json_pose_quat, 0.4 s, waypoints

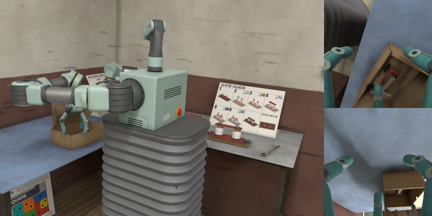R 535 -276 115, 2 30 -95, -77 62 17, 99, tips 0 -58 147, 50 29 147, -50 29 146. L 395 74 105, -8 2 -100, 60 80 -4, 100, tips 0 58 146, 50 -29 147, -50 -29 146. Base. Camera -613 1065 590, 47 -85 -25, -87 -50 6
{"right": {"position": [0.535, -0.276, 0.115], "rotation": [0.074, -0.418, 0.896, 0.132], "gripper": 0.099, "thumb": [0.000, -0.058, 0.147], "index": [0.050, 0.029, 0.147], "middle": [-0.050, 0.029, 0.146]}, "left": {"position": [0.395, 0.074, 0.105], "rotation": [0.041, -0.315, -0.948, 0.005], "gripper": 0.100, "thumb": [0.000, 0.058, 0.146], "index": [0.050, -0.029, 0.147], "middle": [-0.050, -0.029, 0.146]}, "base": [0.000, 0.000, 0.000]}

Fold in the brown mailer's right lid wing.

{"right": {"position": [0.565, -0.221, 0.101], "rotation": [0.105, -0.388, 0.889, 0.218], "index": [0.051, 0.029, 0.147], "middle": [-0.049, 0.028, 0.147]}, "left": {"position": [0.395, 0.075, 0.104], "rotation": [0.045, -0.314, -0.948, 0.008], "index": [0.051, -0.028, 0.146]}}
